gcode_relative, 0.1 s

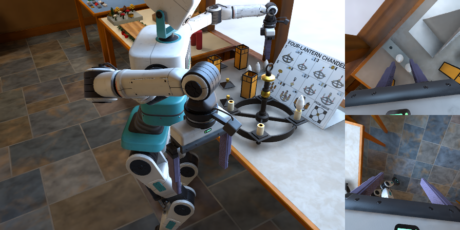R 234 -619 1145, 0 0 -100, -77 -64 0, 128. L 540 542 915, 4 -2 -100, -1 -100 2, 49. Base. Camera 264 -1138 1701, -14 80 -59, 99 13 -5

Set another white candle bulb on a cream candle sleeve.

T2 G91 G1 X0.6 Y3.0 Z-1.8 A-0.1 B0.6 C1.1 S48.7
